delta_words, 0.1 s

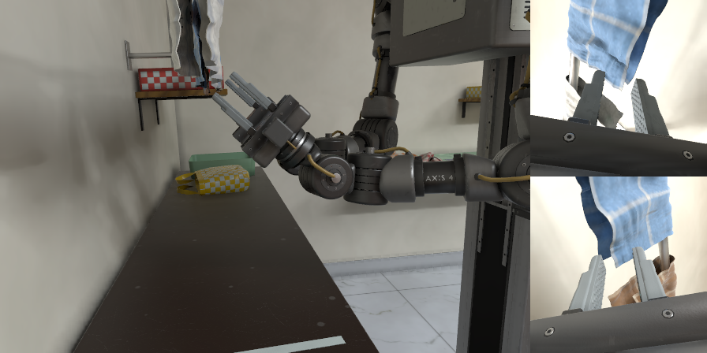R -86 -18 796, -70 -71 -9, 70 -71 9, 30. L -55 -17 582, -72 -69 -9, -69 72 -8, 30. Base. Camera 1162, -1 20 98, 100 4 0

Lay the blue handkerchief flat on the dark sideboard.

R left 4 up 5 near 1 L left 3 up 7 tipnear 1 tipleft 1 B500500500
